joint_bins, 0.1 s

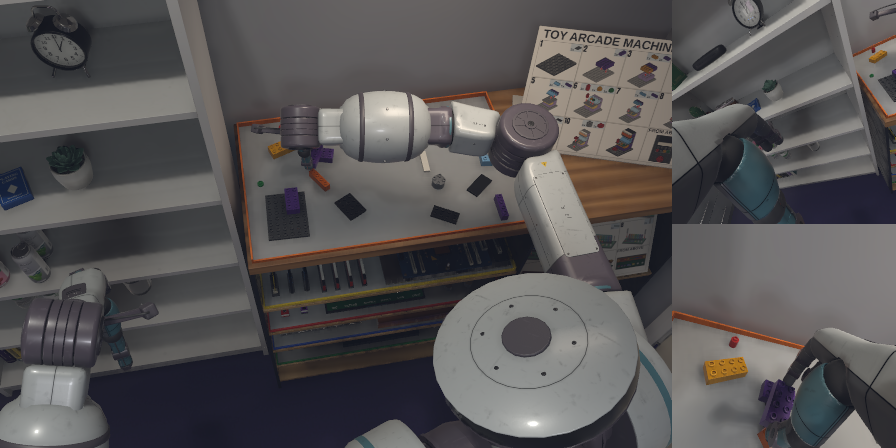R joints 133 23 -92 86 58 -102 104, 889 -61 70, 3 -3 -100, 70 -71 4, 36, tips 21 20 153, 22 97 155, 8 56 78. L joints 52 91 22 120 91 -90 31, 561 472 275, 0 0 -100, -100 0 0, 119, tips 21 14 152, 30 -130 154, 6 -130 154. Torso joints 270. Camera 28 340 1183, 49 -26 -83, -47 -88 0

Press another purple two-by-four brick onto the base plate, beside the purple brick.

127 126 128 134 127 132 125 44 128 128 128 128 128 128 128 128 128 128 125 127 129 126 127 128 255 128 128 128 128 128 128 128 128 128 132
